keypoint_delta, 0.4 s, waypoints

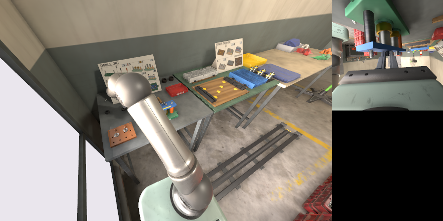R -95 479 495, 87 50 -4, 4 0 100, 10. Base. Head -22 46. Camera 599, 0 72 69, 100 0 0

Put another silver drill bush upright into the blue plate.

R500500500499500485500500515 B500500500 E500500
